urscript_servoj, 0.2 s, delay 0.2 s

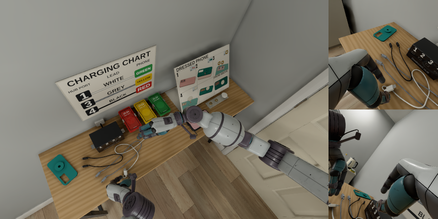R joints 48 22 -39 87 103 -41 -64, 738 96 170, 26 68 -69, 18 66 73, 9, tips 21 37 154, 23 78 155, 9 54 93. L joints 66 60 -81 117 28 -71 148, 651 256 59, 39 -46 -79, -41 -86 30, 12, tips 21 -35 153, 23 -81 155, 9 -54 93. Torso joints 549. Base. Camera 481 244 926, 36 -36 -86, -58 -81 9
servoj([0.8367, 0.3913, -0.6883, 1.5140, 1.7979, -0.7089, -1.1235]) # right
rq_move(235) # right
set_thumb([0.021, 0.037, 0.154]) # right
set_index([0.023, 0.078, 0.155]) # right
set_middle([0.009, 0.054, 0.093]) # right
servoj([1.1534, 1.0516, -1.4167, 2.0387, 0.4956, -1.2319, 2.5872]) # left
rq_move(229) # left
set_thumb([0.021, -0.035, 0.153]) # left
set_index([0.023, -0.081, 0.155]) # left
set_middle([0.009, -0.054, 0.093]) # left
set_torso([0.549])
set_base([0.000, 0.000, 0.0000])

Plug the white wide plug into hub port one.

servoj([0.8379, 0.3916, -0.6880, 1.5156, 1.7976, -0.7087, -1.1226]) # right
rq_move(236) # right
set_middle([0.009, 0.054, 0.092]) # right
servoj([1.1487, 0.9988, -1.4451, 1.9696, 0.4512, -1.2143, 2.6107]) # left
rq_move(230) # left
set_thumb([0.022, -0.034, 0.153]) # left
set_index([0.022, -0.081, 0.155]) # left
set_middle([0.009, -0.054, 0.092]) # left
set_base([0.000, 0.000, 0.0002])
